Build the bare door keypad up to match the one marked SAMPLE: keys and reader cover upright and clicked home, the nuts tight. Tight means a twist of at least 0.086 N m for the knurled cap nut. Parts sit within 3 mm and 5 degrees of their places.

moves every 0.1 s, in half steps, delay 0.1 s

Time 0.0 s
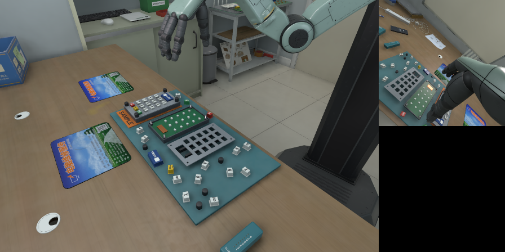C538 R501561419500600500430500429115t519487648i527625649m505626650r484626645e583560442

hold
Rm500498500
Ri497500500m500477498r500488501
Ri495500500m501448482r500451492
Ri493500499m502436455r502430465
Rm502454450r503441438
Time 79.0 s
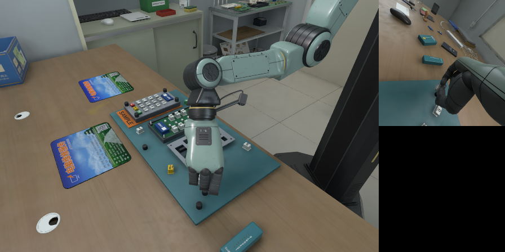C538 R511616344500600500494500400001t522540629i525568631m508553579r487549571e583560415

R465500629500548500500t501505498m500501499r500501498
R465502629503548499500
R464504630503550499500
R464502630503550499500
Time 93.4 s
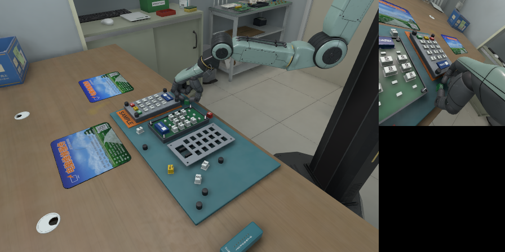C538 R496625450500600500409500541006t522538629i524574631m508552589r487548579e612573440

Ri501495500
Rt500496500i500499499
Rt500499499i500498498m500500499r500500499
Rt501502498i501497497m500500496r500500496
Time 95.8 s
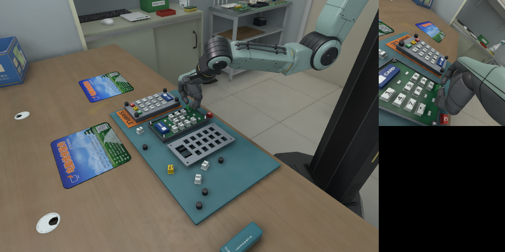C538 R499618431500600500448500585005t522537629i525570631m508553578r487550568e601570431

R500506500
hold
hold
hold
R502500504503504502500
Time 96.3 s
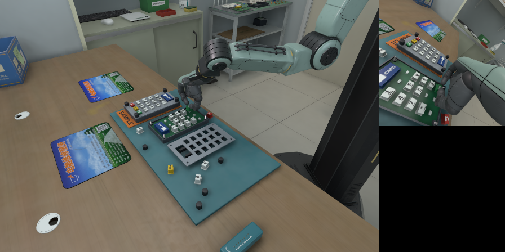C538 R499619431500600500448500585005t522537629i525570631m508553578r487550568e601570431

R503502507504506505500
R501504506
R499504502502500501500
R500504500
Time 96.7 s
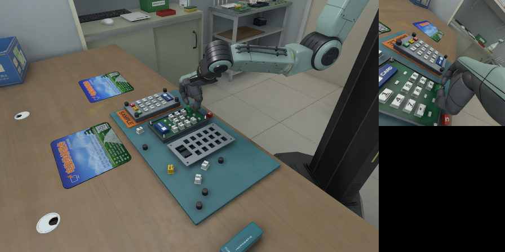C538 R499620432498600501450498587005t522537629i525570631m508553578r487550568e602570431

R500506500
R500508500
R500508500
R500510500
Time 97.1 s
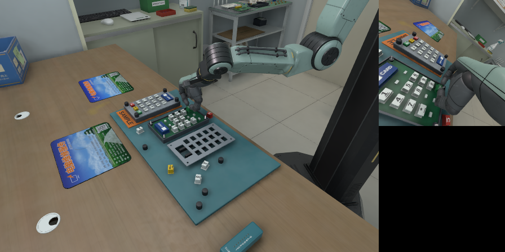C538 R499621432498600502450497586005t522537629i525570631m508553578r487550568e602570431

R500512500
R500514500
R500516500
R500514500
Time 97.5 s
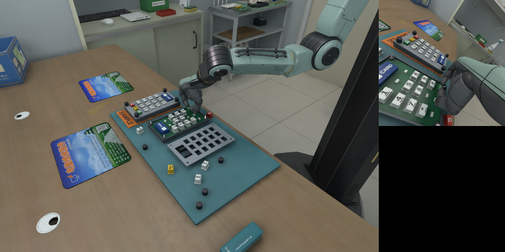C538 R499623432498600502450497586005t522537628i525570631m508553578r487550568e602570431

hold
hold
R502508501t500502500i500498499
R502502501t500500501i500499500
R500500500t500499500i500501500
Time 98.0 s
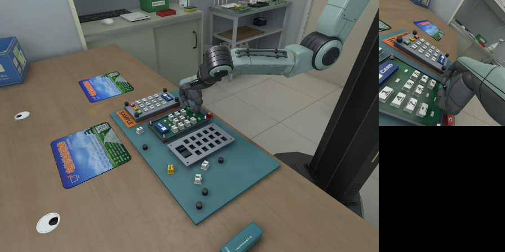C538 R499623432497600502450497586005t522538628i524570631m508553578r487550568e602570431

R500496500
R502490501t500498500i500502500
R502486501t500497500i499505500m500499503r500499503
R502488501i499505500m500500507r500499506
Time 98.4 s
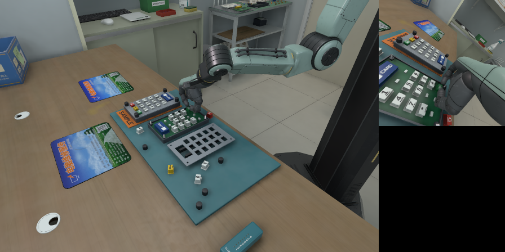C538 R499622432498600502450497586007t522536628i524571631m508553578r487550568e602570431

R507490497500498500500t500500501m500500507r500499507
R532494490498488499500m500500507r500499507
R562498484498476499500t501502500m500500505r500499505
R578504480499470497500m500500504
